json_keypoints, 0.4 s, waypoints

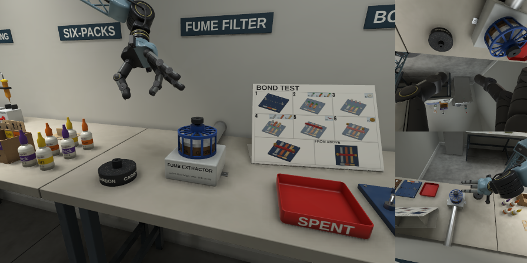R 798 92 259, -15 -56 -82, 88 -44 14, 59, tips 0 -43 176, 30 123 159, 0 39 178, -30 123 159. Camera 720 -564 334, 36 88 -31, 93 -38 0
{"arm": {"points": [815.5, 159.4, 356.5, 763.0, 109.7, 253.0, 832.6, 74.8, 264.4], "thumb": [0.0, -42.6, 175.8], "index": [30.3, 122.7, 158.8], "middle": [0.0, 39.4, 178.0], "ring": [-30.3, 122.7, 158.8]}}

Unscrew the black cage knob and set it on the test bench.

{"arm": {"points": [869.4, 107.7, 357.6, 837.4, 98.7, 235.9, 862.3, 28.8, 259.4], "thumb": [0.0, -42.1, 175.7], "index": [30.3, 126.0, 156.4], "middle": [0.0, 39.8, 177.7], "ring": [-30.3, 126.0, 156.4]}}
